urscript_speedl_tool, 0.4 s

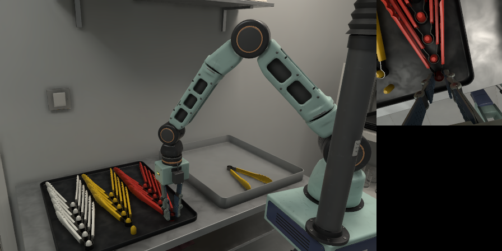R -38 576 840, 1 100 0, 86 -1 51, 25. Base. Camera 614, 1 31 95, 100 -3 0

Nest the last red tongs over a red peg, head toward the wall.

speedl(in_tool([0.001, 0.000, 0.015, 0.00, 0.00, 0.00]), a=5)
rq_move(254)
set_base([0.000, 0.000, 0.000])
